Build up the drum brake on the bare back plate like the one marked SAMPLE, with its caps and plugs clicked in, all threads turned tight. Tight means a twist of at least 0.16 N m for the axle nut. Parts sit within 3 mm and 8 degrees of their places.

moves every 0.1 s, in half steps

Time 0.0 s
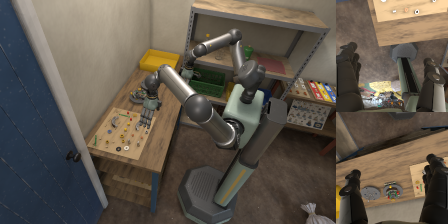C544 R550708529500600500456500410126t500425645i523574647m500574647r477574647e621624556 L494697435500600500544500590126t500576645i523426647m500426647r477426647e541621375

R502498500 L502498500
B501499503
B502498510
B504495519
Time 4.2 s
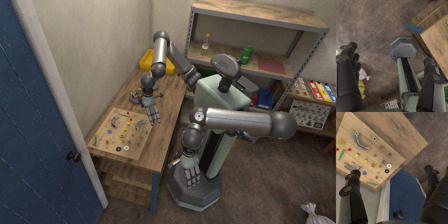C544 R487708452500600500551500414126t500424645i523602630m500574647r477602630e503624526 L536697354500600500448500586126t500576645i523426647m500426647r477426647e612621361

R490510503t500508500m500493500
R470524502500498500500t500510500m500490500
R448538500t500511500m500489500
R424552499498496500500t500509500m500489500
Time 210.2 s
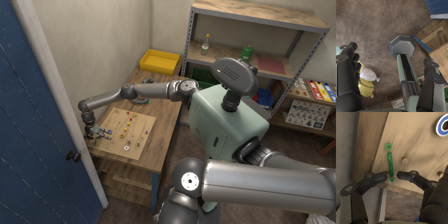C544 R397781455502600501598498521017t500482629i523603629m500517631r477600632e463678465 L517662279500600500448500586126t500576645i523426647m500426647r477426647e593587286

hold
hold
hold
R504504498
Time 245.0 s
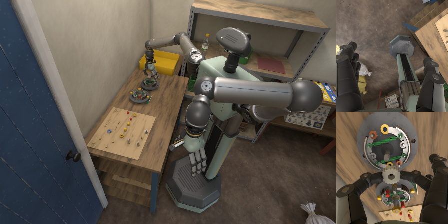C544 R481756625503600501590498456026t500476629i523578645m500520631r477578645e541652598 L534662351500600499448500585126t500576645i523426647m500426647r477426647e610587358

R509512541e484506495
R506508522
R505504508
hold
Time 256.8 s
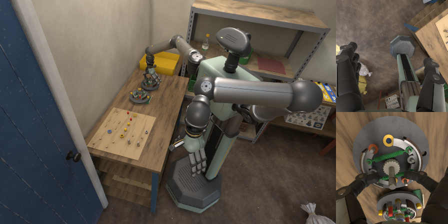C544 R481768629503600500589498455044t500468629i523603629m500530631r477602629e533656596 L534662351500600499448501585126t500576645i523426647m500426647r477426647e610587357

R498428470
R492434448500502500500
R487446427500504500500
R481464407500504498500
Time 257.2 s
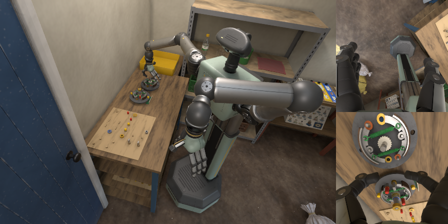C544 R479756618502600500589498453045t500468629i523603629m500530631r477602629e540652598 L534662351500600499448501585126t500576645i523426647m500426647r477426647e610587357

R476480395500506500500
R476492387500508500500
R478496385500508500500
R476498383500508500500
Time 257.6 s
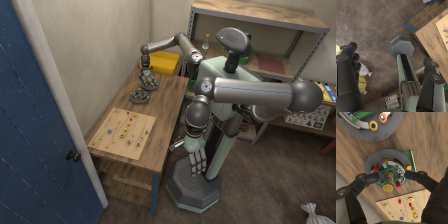C544 R473754594502600501586498449045t500468629i523603629m500530631r477602629e538652597 L534662351500600499448501585126t500576645i523426647m500426647r477426647e610587357

R476500383498510500500
R476502383498512500500
R476504385500512500500
R476514383500510500500
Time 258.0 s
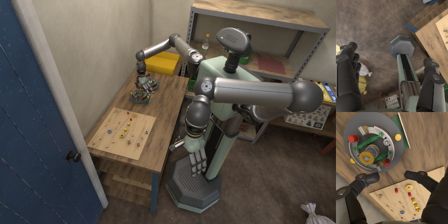C544 R467755568502600500581499442045t500468629i523603629m500530631r477602629e528654594 L534662351500600499448501585126t500576645i523426647m500426647r477426647e610587357

R478528385500510500500
R478542385500510500500
R476554387500508500500
R478562391500506500500
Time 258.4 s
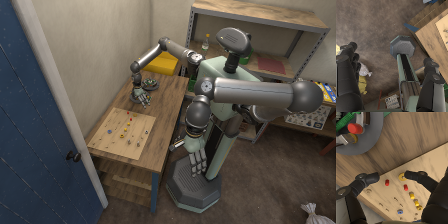C544 R461767540502600501577499436045t500468629i523603629m500530631r477602629e509657584 L534662351500600499448501585126t500576645i523426647m500426647r477426647e610587357

R481562401498504502500
R486554423498504502500
R490540445
R495524464
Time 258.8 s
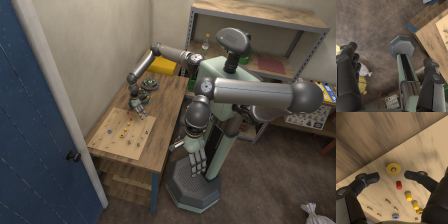C544 R457778524502600500575499434045t500468629i523603629m500530631r477602629e496663572 L534662350500600499448501585126t500576645i523426647m500426647r477426647e610587357

R499512482
R499504492
R502500498500502500500
hold
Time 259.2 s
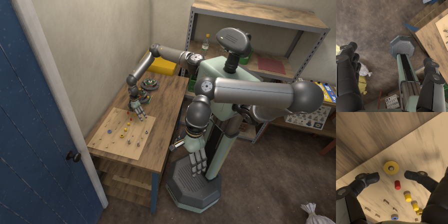C544 R457780522501600500575499434045t500468629i523603629m500530631r477602629e494664569 L534662351500600499448500585126t500576645i523426647m500426647r477426647e610587357

hold
hold
R502504500
R500512500
R502518500
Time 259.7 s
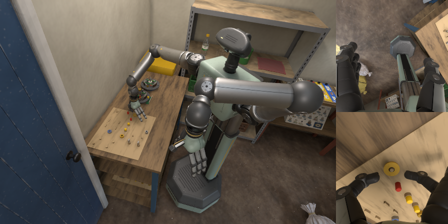C544 R457782523501600500575499433045t500468629i523603629m500530631r477602629e494664569 L534662351500600499448500585126t500576645i523426647m500426647r477426647e610587357

R502520498
R502520500
R502516500
R502510498
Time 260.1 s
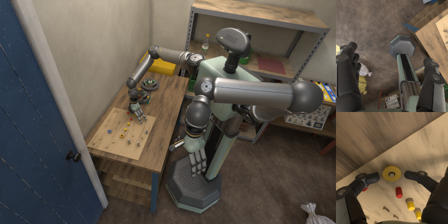C544 R457786522501600500575499434045t500468629i523603629m500530631r477602629e493666567 L534662351500600499448501585126t500576645i523426647m500426647r477426647e610587358

R504506500e493498492
hold
R500498498
hold
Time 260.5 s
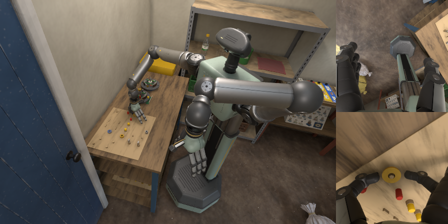C544 R457787522501600500575499434045t500468629i523603629m500530631r477602629e492666566 L534662351500600499448500585126t500576645i523426647m500426647r477426647e610587358

R502498500t500506500m500496500
Rt500507500m500495500
Rt500507500m500495500
Rm500495500
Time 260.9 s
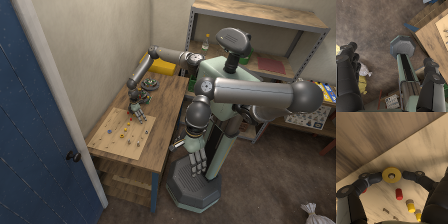C544 R457787522501600500575499434034t500474629i523603629m500526631r477602629e492666566 L534662351500600499448500585126t500576645i523426647m500426647r477426647e610587358

Rt500503500m500495500
Rm500495500
Rt500502500m500498500
Rt500499500i500499501m500498499
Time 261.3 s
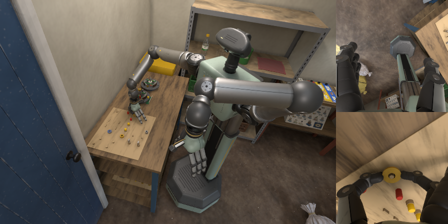C544 R457787522501600500575499434030t500475629i523603629m500523631r477602629e492666566 L534662351500600499448500585126t500576645i523426647m500426647r477426647e610587358

Rt500501498i500494505m500495497r500495504
Rm500494497r500494505
Rt500503499i500494505m500494498r500494505
Ri500494505r500494505
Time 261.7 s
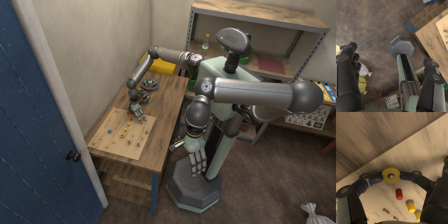C544 R457787522501600500575499434029t500475628i523597634m500521630r477597634e492666566 L534662351500600499448501585126t500576645i523426647m500426647r477426647e610587358

Rt500504499i500494505r500494505
Ri500493505m500495499r500493505
Ri500493505r500493504
Rt500506498i500495503m500492497r500493504
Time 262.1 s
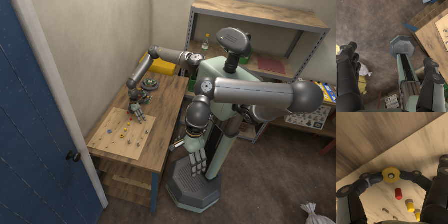C544 R457787522502600500575499434028t500475629i523592638m500521631r477591638e492666566 L534662350500600499448500585126t500576645i523426647m500426647r477426647e610587358

R502498500i500494504m500491496r500493504
R502496502t500506498m500490496r500493504
R502492502i500494504r500493504
R500490500i500496503r500493504
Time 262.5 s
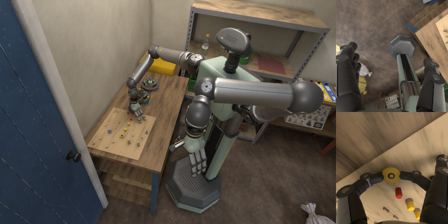C544 R457786522502600500575498434027t500476629i523588640m500521630r477586641e492666567 L534662350500600500448500585126t500576645i523426647m500426647r477426647e610587358

R502486498r500493504
R504476500i500499500r500493503
R504460502i500502498
R505442510
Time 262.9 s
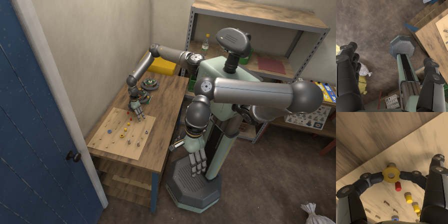C544 R457779523501600500575499434027t500476629i523584643m500521630r477578645e494664569 L534662351500600499448501585126t500576645i523426647m500426647r477426647e610587358

R507426520
R511420539500498500500
R516418561
R522426581500496500500
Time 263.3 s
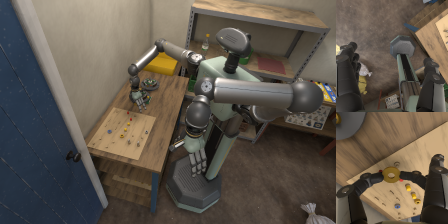C544 R459762533501600500576499434027t500476629i523584643m500521630r477577645e503658579 L534662351500600500448500585126t500576645i523426647m500426647r477426647e610587358

R525436598
R528454608502496500500
R528474610502494500500e573494541
R528488612502494500500e573498535 Le494502504
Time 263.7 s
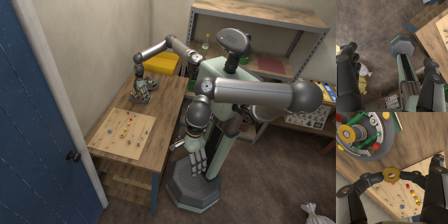C544 R465754558501600501578499437027t500476629i523584643m500521630r477577645e520655591 L534662351500600500448500585126t500576645i523426647m500426647r477426647e610587358

R528494612502494502500e566496531
R528496612500492502500e562492526
R530500614500492500500
R530500612502494500500e541478511
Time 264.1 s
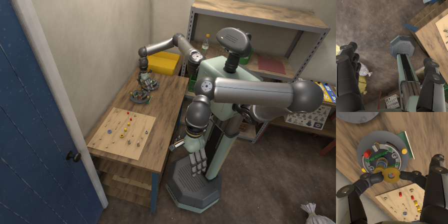C544 R471753583501600501581499442027t500476629i523584643m500520630r477577645e535653597 L534662351500600500448500585126t500576645i523426647m500426647r477426647e610587358

R530498614502494502500e535472508
R528496612502494502500e529480506
R528498614502494502500e522488504
R528506610500494502500e510496501
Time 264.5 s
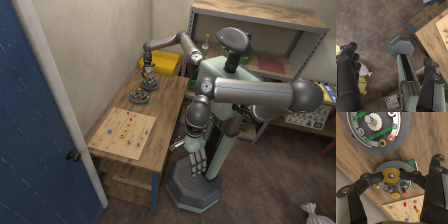C544 R477753609501600501584500446027t500476629i523584643m500520630r477577645e542649598 L534662351500600500448500585126t500576645i523426647m500426647r477426647e610587357

R527514602500496500500e500498500
R522520587e486502497
R517526567502498500500e482508497
R511522545e486508499
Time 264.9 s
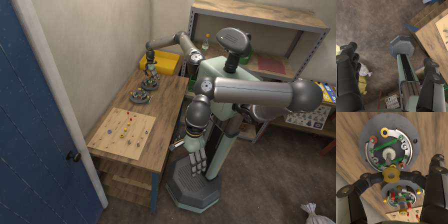C544 R481758627501600501585500447027t500476629i523584643m500520630r477577645e540649598 L534662351500600499448501585126t500576645i523426647m500426647r477426647e610587358

R510516525e490508499
R507506512
R504500504
hold
hold
